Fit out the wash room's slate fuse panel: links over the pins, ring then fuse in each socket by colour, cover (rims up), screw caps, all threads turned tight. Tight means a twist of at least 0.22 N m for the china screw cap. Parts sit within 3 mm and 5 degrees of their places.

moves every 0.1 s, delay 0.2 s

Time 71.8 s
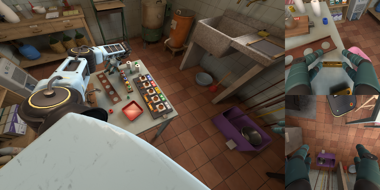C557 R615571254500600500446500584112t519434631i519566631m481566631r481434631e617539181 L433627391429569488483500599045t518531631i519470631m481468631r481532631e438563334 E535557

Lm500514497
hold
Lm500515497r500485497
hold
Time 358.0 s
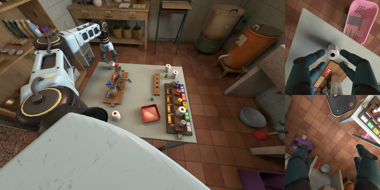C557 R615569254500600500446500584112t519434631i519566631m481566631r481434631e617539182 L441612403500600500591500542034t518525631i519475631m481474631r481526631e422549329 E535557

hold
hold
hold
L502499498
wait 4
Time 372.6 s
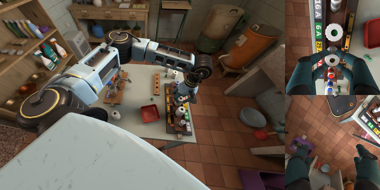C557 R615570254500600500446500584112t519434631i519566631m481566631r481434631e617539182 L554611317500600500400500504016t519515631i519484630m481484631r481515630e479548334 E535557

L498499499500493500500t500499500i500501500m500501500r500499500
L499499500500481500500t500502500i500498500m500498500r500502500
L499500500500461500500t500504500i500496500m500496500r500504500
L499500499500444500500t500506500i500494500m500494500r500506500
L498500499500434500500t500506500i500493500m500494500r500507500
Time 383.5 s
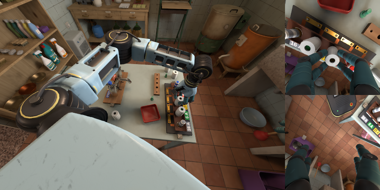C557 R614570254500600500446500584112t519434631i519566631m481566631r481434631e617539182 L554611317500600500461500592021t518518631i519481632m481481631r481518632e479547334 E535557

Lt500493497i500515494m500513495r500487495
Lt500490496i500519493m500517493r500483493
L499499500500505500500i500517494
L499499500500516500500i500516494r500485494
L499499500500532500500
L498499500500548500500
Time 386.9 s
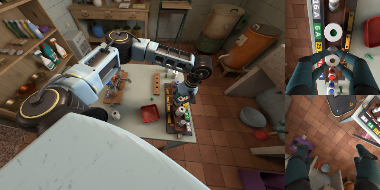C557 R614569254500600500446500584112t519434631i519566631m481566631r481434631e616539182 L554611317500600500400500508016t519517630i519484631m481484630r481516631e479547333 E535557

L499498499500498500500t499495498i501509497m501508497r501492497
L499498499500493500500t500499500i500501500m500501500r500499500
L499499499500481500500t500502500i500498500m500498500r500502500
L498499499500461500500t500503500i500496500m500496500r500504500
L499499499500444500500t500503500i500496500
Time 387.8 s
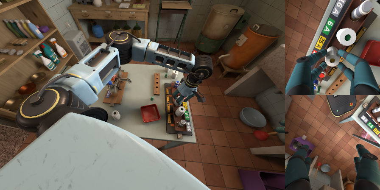C557 R614569254500600500446500584112t519434631i519566631m481566631r481434631e617539182 L554611317500600500419500441026t519521630i519479631m481479631r481521631e480548334 E535557

L498500500500432500500t500501500i500498500m500499500r500502500
L499499500500432500500t500502500m500498500
L499499500501432500500r500502500
L498499500501431500500
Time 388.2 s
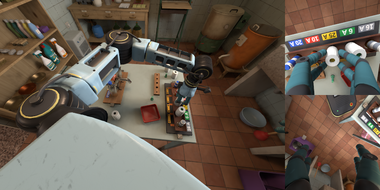C557 R614570254500600500446500584112t519434631i519566631m481566631r481434631e617539182 L554611317500600500500500400028t519522630i519477631m481478631r481522631e480547333 E535557

L498500500501431500500r500501500
L498500499500431499500
L499500499500432499500
L499499500500432500500
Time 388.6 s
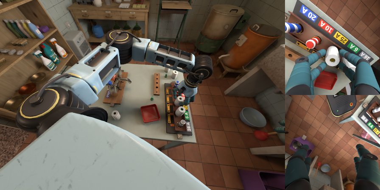C557 R614570254500600500446500584112t519434631i519566631m481566631r481434631e617539182 L554611317500600500567500426030t519523630i519477631m481477631r481523631e479547334 E535557

L499499500500432500500t500501501
L499499500500431500500
L499499499500431500500e501498500
L498499500500431500500
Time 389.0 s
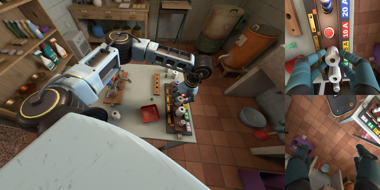C557 R614570254500600500446500584112t519434631i519566631m481566631r481434631e617539182 L554611317500600500600500510031t519524631i519477631m481477631r481523631e479548334 E535557

L498500500500432500500
L498500500500432500500
L499500499500432501500
L499499499500431501500
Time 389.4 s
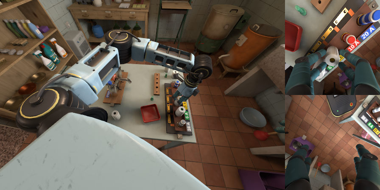C557 R614569254500600500446500584112t519434631i519566631m481566631r481434631e617539182 L554611317500600500559500581031t519524631i519477631m481477631r481523631e479547334 E535557

L499499499500431500500
L499499500500442500500
L498500500500464500500
L498500500500484500500
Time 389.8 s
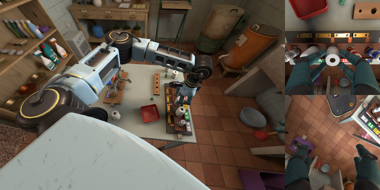C557 R614570254500600500446500584112t519434631i519566631m481566631r481434631e617539182 L554611317500600500483500598031t519524631i519477631m481477631r481523631e479548334 E535557

hold
hold
hold
Lt500494500i500506500m500504500r500495500
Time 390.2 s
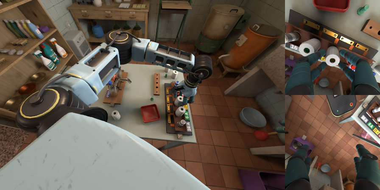C557 R614570254500600500446500584112t519434631i519566631m481566631r481434631e617539182 L554611317500600500469500595031t519524631i519477631m481477631r481523631e479548334 E535557

hold
Lt500494499m500504500r500495500
Lt500494499i500506499m500504500r500495500
Lt500499500i500501500m500504501r500499500
Lt500498500i500504499m500502500r500497499
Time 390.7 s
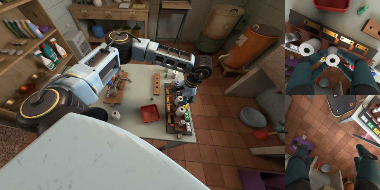C557 R614569254500600500446500584112t519434631i519566631m481566631r481434631e617539182 L554611317500600500469500595020t519518631i519482632m481481631r481519631e479548334 E535557

Lt500494498i500510497m500508497r500491497
Lt500490496i500516494m500513494r500485494
L499499500500505500500t500493497i500512495m500510496r500488496
L499499500500516500500
L499499500500531500500
L499499500500547500500i500512496
L499499500500558500500e501497500
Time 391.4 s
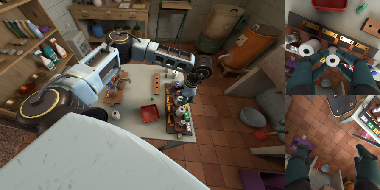C557 R614569254500600500446500584112t519434631i519566631m481566631r481434631e617539182 L554611317500600500486500599017t519516630i519483631m481483630r481517631e479548334 E535557

L499499500500564499500t499493497i500513495m500510496r500488495
L499499500500566499500t499492497i500515494m500512495r500486494
L499499500500566500500i500517493m500514495r500485494
L499499499500566500500
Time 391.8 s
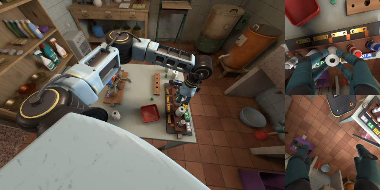C557 R614570254500600500446500584112t519434631i519566631m481566631r481434631e617539182 L554612317500600500547500588016t519516630i519483631m481483630r481517630e479547334 E535557

L499499499500566500500
L499499500500566499500
L499499500500566499500
L499499500500566500500
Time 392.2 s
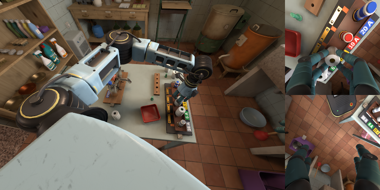C557 R615570254500600500446500584112t519434631i519566631m481566631r481434631e617539182 L554612317500600500596500527016t519515630i519483631m481483630r481517630e480548333 E535557

L499499500500566500500
L499499500500566500500
L499499500500566499500
L499499500500566500500
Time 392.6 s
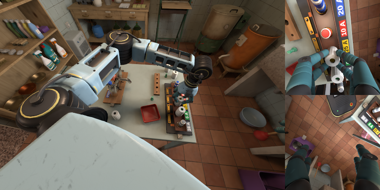C557 R615570254500600500446500584112t519434631i519566631m481566631r481434631e617539182 L554612317500600500586500449016t519515630i519483631m481483630r481517630e480548334 E535557

L499499500500566500500
L499499500499566500500
L499499500499566500500e500497500
L499499500499566500500
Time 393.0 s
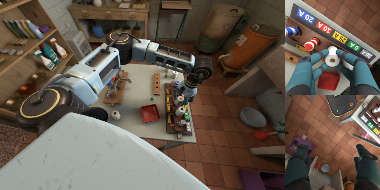C557 R615570254500600500446500584112t519434631i519566631m481566631r481434631e617539182 L554612317500600500523500403016t519515630i519484631m481483630r481517630e480548334 E535557

L499499499500566500500
L499499499500556500500
L499499500500535500500
Lt500493498i500514495m500511496r500486495
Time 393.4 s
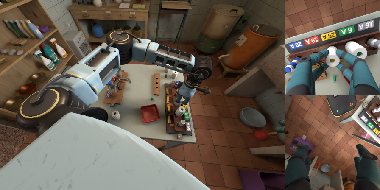C557 R615570254500600500446500584112t519434631i519566631m481566631r481434631e617539182 L554612317500600500447500415015t519516630i519484631m481484630r481517630e480548333 E535557

Lt499491497i500516494m500512495r500485494
hold
Lt499492497
L499498499500506499500
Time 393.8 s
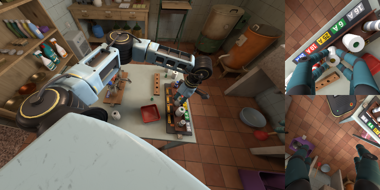C557 R614570254500600500446500584112t519434631i519566631m481566631r481434631e617539182 L554612317499600500430500428015t520515630i519484631m481485630r481517630e480548333 E535557

L499498499500517499500
L499498499500522500500
L499499499500517500500
hold
hold
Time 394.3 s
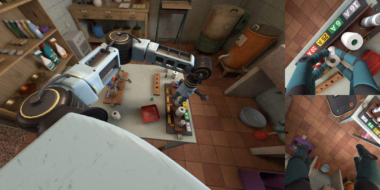C557 R614570254500600500446500584112t519434631i519566631m481566631r481434631e617539182 L554612317500600500419500441013t520514630i519485630m481485630r481517630e480548333 E535557

hold
Lt499493497i500514494
Lt499497498i500509496m500507497r500490496
Lt498505500i500499499m500498500r500500499
Lt498511501i500491500m500490501r500507500
L498498499t498511502i500490501m500489501r500508501
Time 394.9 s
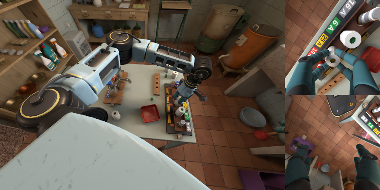C557 R614570254500600500446500584112t519434631i519566631m481566631r481434631e617539182 L554612317500600500417500444015t521515629i519484630m481485630r481518630e480548333 E535557

Lt499509501i500491501m500490501r500508501
Lt499503501i500495501m500496501r500505501
Li500498500r500502500
Lt500499500
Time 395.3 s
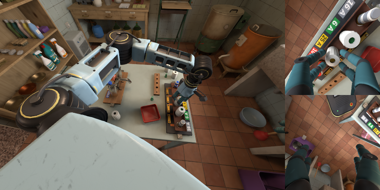C557 R614570254500600500446500584112t519434631i519566631m481566631r481434631e617539182 L554612317500600500417500445036t518526631i519474631m481474631r481526631e479548334 E535557

L499495500r500499500
L498488500
L494478501500496500500
L488470502500492500500
L476468505500484500500
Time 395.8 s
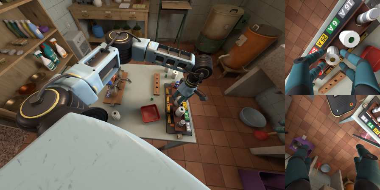C557 R614570254500600500446500584112t519434631i519566631m481566631r481434631e616539182 L553608317500600500417500444035t519526631i519474631m481474631r481526631e479546334 E535557

L465471507500475500500
L454483510500467500500
L448498511500462501500
L445513512499460501500
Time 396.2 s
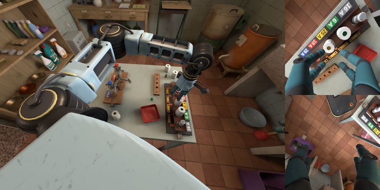C557 R614570254500600500446500584112t519434631i519566631m481566631r481434631e616539182 L545599319501600500431501428035t519525631i519474631m481474631r481525631e468542337 E535557

L446524511499460501500
L451529510500464501500e454509499
Re500499501 L458529508500469501500e461508497
L468523506500477501500
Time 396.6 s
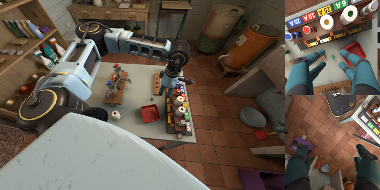C557 R615570254500600500446500584112t519434631i519566631m481566631r481434631e617539182 L527604323501600500472500404035t519525631i519474631m481474631r481525631e450544338 E535557

L478516504500484500500
L488510502500491500500
hold
hold
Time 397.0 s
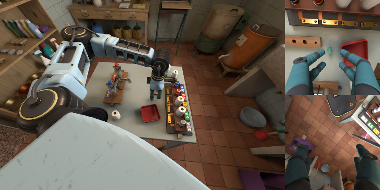C557 R615569254500600500446500584112t519434631i519566631m481566631r481434631e617538182 L517611325500600500498500400035t519525631i519474631m481474631r481525631e441546337 E535557

hold
L499499499
hold
B493502500
B481507500
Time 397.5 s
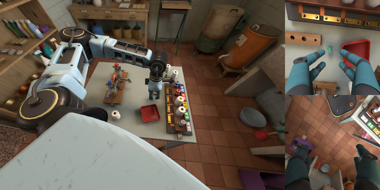C557 R615569254500600500446500584112t519434631i519566631m481566631r481434631e617538182 L516612325500600500500500400035t519525631i519474631m481474631r481525631e441546337 E535557

B467512501
B456516501
B449519501
B446520501
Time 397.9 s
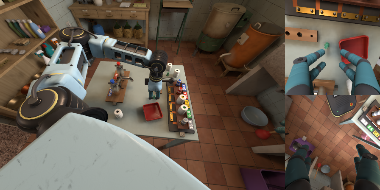C557 R614570254500600500446500584112t519434631i519566631m481566631r481434631e612538178 L515612325500600500500500400035t519525631i519474631m481474631r481525631e436546334 E535557

B447520501
B453517501
B462514501
B474509501
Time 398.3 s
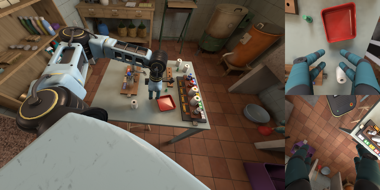C557 R615569255500600500446500584112t519434631i519566631m481566631r481434631e618538183 L517612326500600500500500400035t519525631i519474631m481474631r481525631e442546337 E535557

B488505500
hold
hold
hold
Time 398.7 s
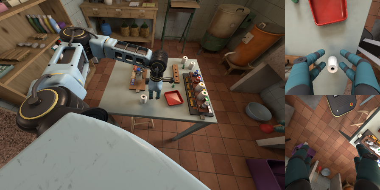C557 R615569255501600500446500584112t519434631i519566631m481566631r481434631e618538183 L517611326501600500500500400035t519525631i519474631m481474631r481525631e443546338 E535557

hold
hold
hold
hold
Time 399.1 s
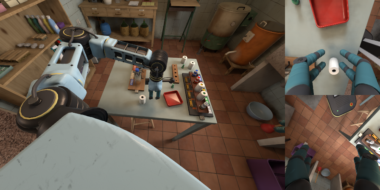C557 R614569254500600500446500584112t519434631i519566631m481566631r481434631e616538181 L516612325500600500500500400035t519525631i519474631m481474631r481525631e441546337 E535557

hold
L496497500500497500500
L490493499500493500500
L481491498500486500500
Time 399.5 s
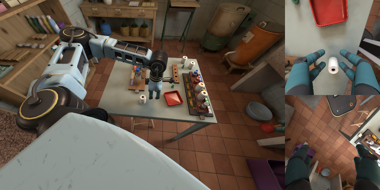C557 R615569255500600500446500584112t519434631i519566631m481566631r481434631e617538182 L516612325500600500501500400035t519525631i519474631m481474631r481525631e441546337 E535557

L474492498500480500500
L470498498500476500500
L470504499500475500500
L475508499500480500500
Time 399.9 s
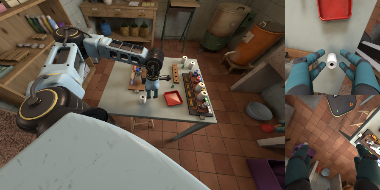C557 R615569254500600500446500584112t519434631i519566631m481566631r481434631e617538182 L510609325500600500518500402035t519525631i519474631m481474631r481525631e433546335 E535557

L483509499500486500500
L491506499
hold
hold
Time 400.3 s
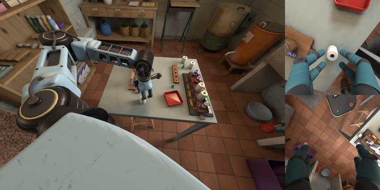C557 R615569255500600500446500584112t519434631i519566631m481566631r481434631e617538182 L502612325501600500541500409035t519525631i519474631m481474631r481525631e426547332 E535557

hold
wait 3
L499503499
L499508498
L498513498500499501500
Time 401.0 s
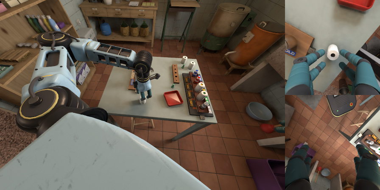C557 R615569255500600500446500584112t519434631i519566631m481566631r481434631e617538182 L502612325500600500541500409035t519525631i519474631m481474631r481525631e426547332 E535557

L498516499
L499515499
L499512499
hold
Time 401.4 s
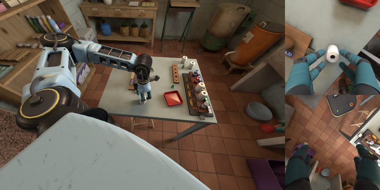C557 R615569255500600500446500584112t519434631i519566631m481566631r481434631e617538182 L501617325499600500542500409035t519525631i519474631m481474631r481525631e427549332 E535557

hold
hold
hold
L500500500
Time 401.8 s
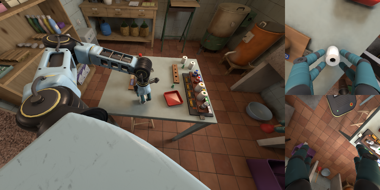C557 R615569255500600500446500584112t519434631i519566631m481566631r481434631e617538182 L501619325500600500542500409035t519525631i519474631m481474631r481525631e427550332 E535557

Lt500494500i500506500m500507500r500494500
Lt500489500i500512500m500512500r500489500
Lt500498499i500503499m500504499r500496499
Lt500494498i500509498m500510497r500490497
Lt500491497i500513496m500514495r500486495
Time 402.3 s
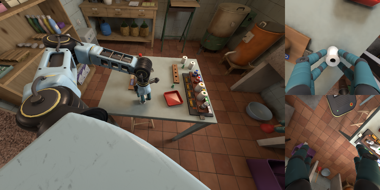C557 R615569255500600500446500584112t519434631i519566631m481566631r481434631e617538182 L501619325500600500542500409021t519518631i519481631m481481632r481519631e427550332 E535557

Lt500494499i500508498m500509497r500491498
Lt500495499i500508497m500509497r500491497
Li500509497m500510497r500490497
L499499499t500494498
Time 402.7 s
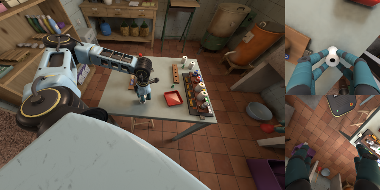C557 R615569255500600500446500584112t519434631i519566631m481566631r481434631e617538182 L501619325500600500542500409017t519517630i519483630m481484630r481517630e427550332 E535557

L499498499
L499494499
L499486499
L499476499
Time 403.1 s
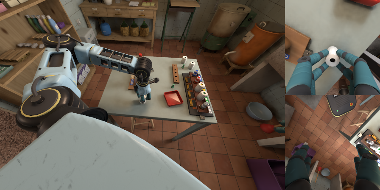C557 R615569255500600500446500584112t519434631i519566631m481566631r481434631e617538182 L501619325500600500542500409017t519517630i519484630m481484631r481516631e427549332 E535557

L499464500
Re500499501 L499455500e497484499
L500452499t500494498i500510497m500512496r500488496e498481499
L500453499t500492498i500512496m500513495r500487495e500485500
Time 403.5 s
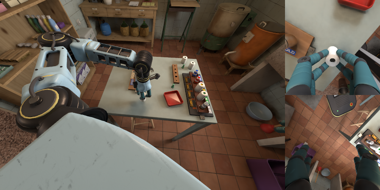C557 R615569255500600500446500584112t519434631i519566631m481566631r481434631e617538182 L501608325500600500542500409017t519516630i519484630m481484631r481516631e425546331 E535557

L500462499t500491497i500514495m500515494r500485494e501488500
L499473500
L499486500
hold
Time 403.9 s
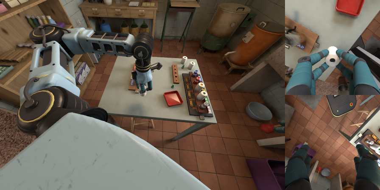C557 R615570255500600500446500584112t519434631i519566631m481566631r481434631e617538182 L501594325500600500542500409016t519516630i519484630m481484631r481516630e425541331 E535557

R499499499 L499498499
hold
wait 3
L500500499
hold
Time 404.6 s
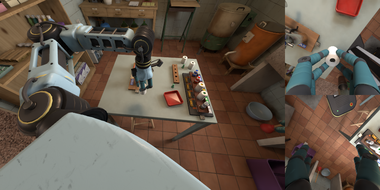C557 R615569254500600500446500584112t519434631i519566631m481566631r481434631e617538182 L501592325500600500542500409016t519516630i519484630m481484631r481516630e425541331 E535557

L500500499
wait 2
B502500497
B507500487
B514501472
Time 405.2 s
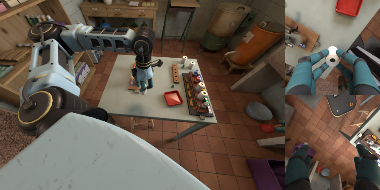C557 R615569255500600500446500584112t519434631i519566631m481566631r481434631e617538182 L502592325500600500542500409016t519516630i519484630m481484631r481516630e426541331 E535557

B521501458
B528501446
Lt499494498i501511496m501512496r501488496 B533501437
Lt499495499i501508497m501509497r501490497 B535500431
